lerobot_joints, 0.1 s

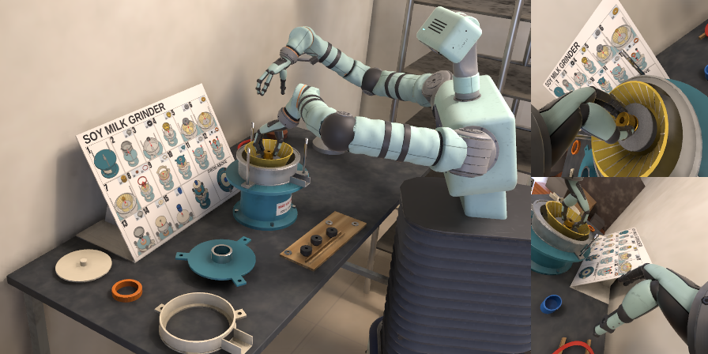R joints 62 62 -10 80 -121 95 126, 632 -322 282, 12 12 -99, 70 70 17, 80, tips 13 -8 104, 18 84 106, 3 87 105. L joints 108 35 -82 88 88 -88 105, 602 -23 206, -1 1 -100, -100 7 1, 19, tips 14 -23 104, 20 -54 105, 6 -55 105. Torso joints 153. Base. Camera 439 1610 978, 9 -88 -46, -99 -13 5
{"right_j1.pos": 62.4, "right_j2.pos": 62.2, "right_j3.pos": -10.4, "right_j4.pos": 80.2, "right_j5.pos": -121.4, "right_j6.pos": 95.0, "right_j7.pos": 125.7, "right_grip.pos": 100, "right_thumb_x.pos": 12.9, "right_thumb_y.pos": -7.7, "right_thumb_z.pos": 104.1, "right_index_x.pos": 17.9, "right_index_y.pos": 83.9, "right_index_z.pos": 105.9, "right_middle_x.pos": 3.3, "right_middle_y.pos": 86.5, "right_middle_z.pos": 104.9, "left_j1.pos": 107.9, "left_j2.pos": 34.6, "left_j3.pos": -81.6, "left_j4.pos": 88.4, "left_j5.pos": 87.6, "left_j6.pos": -88.4, "left_j7.pos": 104.8, "left_grip.pos": 24, "left_thumb_x.pos": 14.0, "left_thumb_y.pos": -22.7, "left_thumb_z.pos": 104.0, "left_index_x.pos": 20.3, "left_index_y.pos": -54.5, "left_index_z.pos": 105.1, "left_middle_x.pos": 5.5, "left_middle_y.pos": -54.9, "left_middle_z.pos": 105.3, "t1.pos": 153.4, "forward.pos": 0.0, "left.pos": 0.0, "turn_left.pos": 0.0}

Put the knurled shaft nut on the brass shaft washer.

{"right_j1.pos": 62.3, "right_j2.pos": 62.3, "right_j3.pos": -10.3, "right_j4.pos": 80.3, "right_j5.pos": -121.4, "right_j6.pos": 95.0, "right_j7.pos": 125.7, "right_grip.pos": 99, "right_thumb_x.pos": 12.8, "right_thumb_y.pos": -7.7, "right_thumb_z.pos": 104.1, "right_index_x.pos": 18.2, "right_index_y.pos": 86.0, "right_index_z.pos": 105.0, "right_middle_x.pos": 3.4, "right_middle_y.pos": 86.6, "right_middle_z.pos": 104.8, "left_j1.pos": 100.7, "left_j2.pos": 39.6, "left_j3.pos": -73.9, "left_j4.pos": 89.5, "left_j5.pos": 87.3, "left_j6.pos": -72.1, "left_j7.pos": 65.2, "left_grip.pos": 6, "left_thumb_x.pos": 14.9, "left_thumb_y.pos": -38.2, "left_thumb_z.pos": 99.3, "left_index_x.pos": 18.9, "left_index_y.pos": -47.0, "left_index_z.pos": 103.1, "left_middle_x.pos": 5.2, "left_middle_y.pos": -46.2, "left_middle_z.pos": 102.2, "t1.pos": 153.3, "forward.pos": 0.0, "left.pos": 0.0, "turn_left.pos": 0.0}
